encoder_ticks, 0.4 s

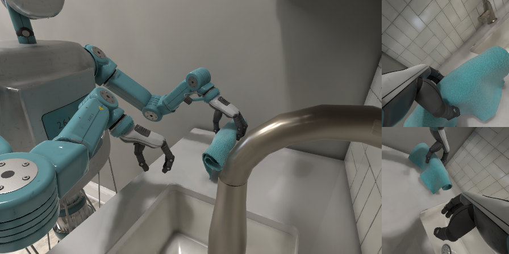R joints 79 26 -88 134 35 -99 91, 386 -40 102, 6 1 -100, 98 16 7, 38, tips 15 20 124, 21 73 126, 4 73 126. L joints 45 18 -21 100 27 -85 9, 583 166 112, 12 -4 -99, -94 31 -13, 59, tips 14 -6 124, 21 -80 125, 4 -80 126. Torso joints 358. Base. Camera 583 -501 460, -18 88 -43, 98 19 -1
2951,2346,1050,3570,2450,917,3088,38,15,20,124,21,73,126,4,73,126,2555,2250,1809,3188,2356,1078,2153,59,14,-6,124,21,-80,125,4,-80,126,358,0,0,2048

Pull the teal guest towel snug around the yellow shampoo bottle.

2950,2346,1050,3570,2450,917,3088,39,15,20,124,22,74,125,4,74,126,2503,2264,1823,3241,2340,1140,2153,38,16,-32,121,21,-65,123,4,-70,124,358,0,0,2048
